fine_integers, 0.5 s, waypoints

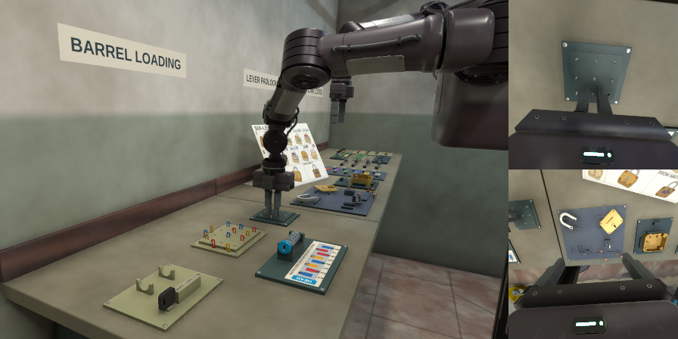R 417 -317 286, 0 0 -100, 0 -100 0, 110. L 522 6 25, -1 0 -100, -100 2 1, 13. Base. Camera 185 856 325, 42 -89 -19, -90 -43 3
41701,-31697,28603,-31396,-3,33,11000,52167,624,2469,22012,-22356,-59,1299,0,0,0

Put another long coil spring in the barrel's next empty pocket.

41702,-31694,28602,-31405,-1,17,11000,52122,813,2501,22020,-22364,-43,1299,1,-5,0
